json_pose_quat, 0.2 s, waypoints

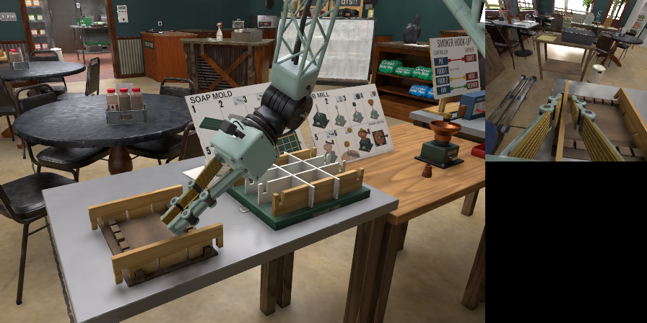R 741 82 110, 0 79 -61, 100 1 1, 23. Base. Camera 117 307 510, 79 -48 -38, -52 -85 1
{"arm": {"position": [0.741, 0.082, 0.110], "rotation": [0.313, -0.630, -0.637, -0.314], "gripper": 0.023}, "base": [0.000, 0.000, 0.000]}

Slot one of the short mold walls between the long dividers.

{"arm": {"position": [0.741, 0.085, 0.099]}}
